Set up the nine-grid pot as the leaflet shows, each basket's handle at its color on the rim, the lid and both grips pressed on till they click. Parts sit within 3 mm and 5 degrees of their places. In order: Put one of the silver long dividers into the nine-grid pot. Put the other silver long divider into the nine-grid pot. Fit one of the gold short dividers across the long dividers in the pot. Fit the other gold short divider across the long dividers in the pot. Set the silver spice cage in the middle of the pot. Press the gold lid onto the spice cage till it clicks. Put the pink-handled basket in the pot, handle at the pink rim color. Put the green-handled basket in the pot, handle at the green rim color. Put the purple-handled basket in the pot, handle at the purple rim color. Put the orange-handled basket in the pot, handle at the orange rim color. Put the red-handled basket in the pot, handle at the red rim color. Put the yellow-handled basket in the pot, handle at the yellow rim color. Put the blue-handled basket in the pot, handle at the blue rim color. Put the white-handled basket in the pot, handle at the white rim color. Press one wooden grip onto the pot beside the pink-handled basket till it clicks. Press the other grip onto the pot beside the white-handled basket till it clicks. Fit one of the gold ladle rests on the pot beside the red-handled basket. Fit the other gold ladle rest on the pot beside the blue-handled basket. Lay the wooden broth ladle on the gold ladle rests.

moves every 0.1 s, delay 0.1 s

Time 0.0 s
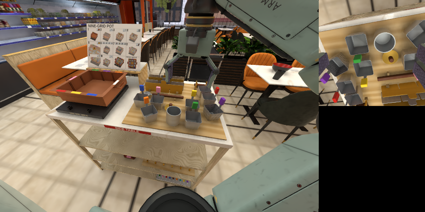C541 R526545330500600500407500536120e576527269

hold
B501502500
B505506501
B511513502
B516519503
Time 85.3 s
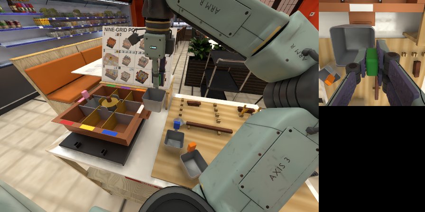C541 R494546340497600505525496597013e561527294

R456497530501501502500e461503537
R457497530e459503532
R456497530e456503530
R457498530501500501500e455502525
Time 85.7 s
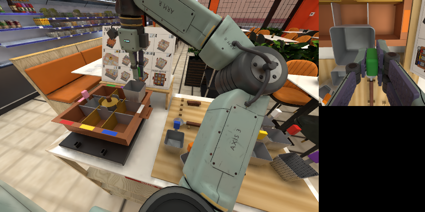C541 R474545353496600505526497597013e541528309

R457499530501500502500e454503521
R457500530e451503518
R456502530
R455505529500500500500
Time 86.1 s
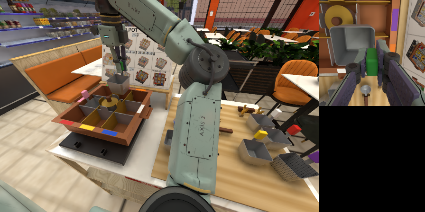C541 R455544365494600505526497597013e518529317

R457509528500500499500
R458514528500500498500
R462519524500499497500
R472522517
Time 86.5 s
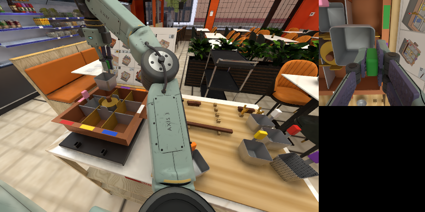C541 R436549377496600503526498597013e489533319

R485521510
R496512506500500500500
R500505503
hold
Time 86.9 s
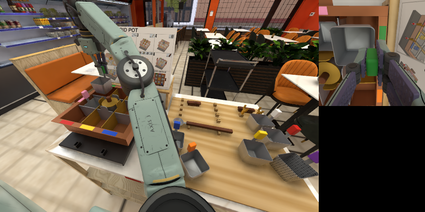C541 R429556380498600503525498597013e484536319

hold
R500509501499500498500
R499520502498500497500
R498531502
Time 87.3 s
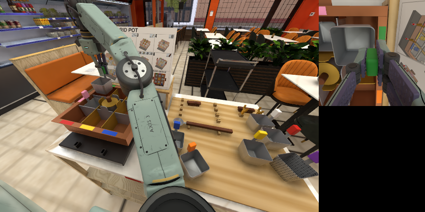C541 R429559381500600502525498597013e484538320

R500534501499500500500
R502529500
R501521500
R500513500
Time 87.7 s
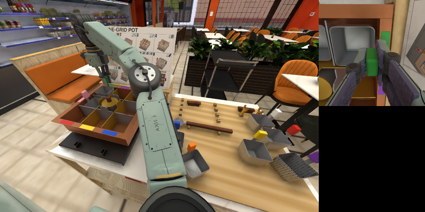C541 R429572381500600501525499597013e493543325

R500508500500500500511
R500504500
hold
hold
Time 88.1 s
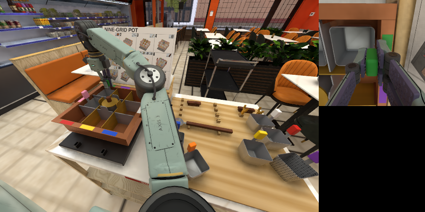C541 R429575381500600501525499597020e494544326

hold
hold
R500490500
R500480500
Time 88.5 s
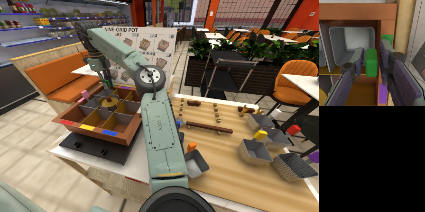C541 R429575381500600501525499597024e493544325

R501472499
R507470497500501500512
R522472491500504500500
R537478485500507500500
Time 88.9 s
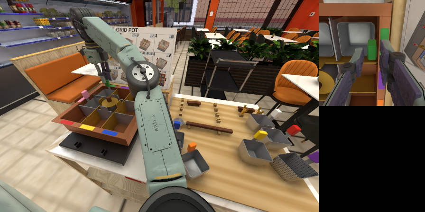C541 R432562380500600501527499596027e493538322

R546486481500509500500
R549494478500509500500
R549498477500509500500
R549499477499509500500
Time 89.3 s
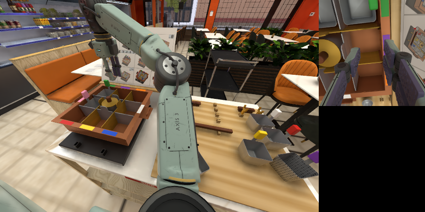C541 R451557371500600502539498592036e520533320

R548500476499508500500
R548502476499508500500
R549503475498509500500
R549503475498509500500
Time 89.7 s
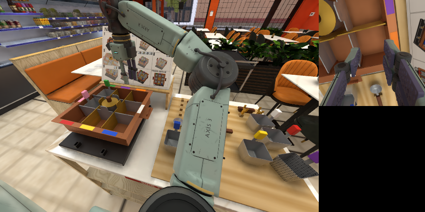C541 R472557361500600502550498586036e543533312

R549503475499508500500
R548503476499508500500
R548503476499508499500
R548503476499508499500
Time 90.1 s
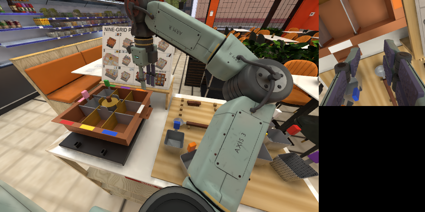C541 R494559351500600502561499579036e562534299

R549503475499509500500
R548503475499509500500
R548503476499508500500
R548503476499508500500
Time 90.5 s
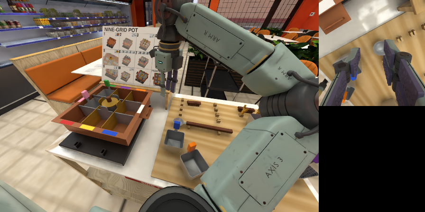C541 R515560340500600502571499571036e578538283

R548503476499508500500
R548503476499508499500e519500450
R549503476500509499500e516499448
R549503475500509500500e512500448
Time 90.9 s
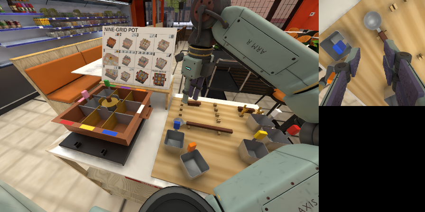C541 R536561330500600501579499562036e587541263

R548503476499508500500e508501450
R547503476499508500500e505503455
R548503476500509500500e500499452
R547503476500508499500e499501457
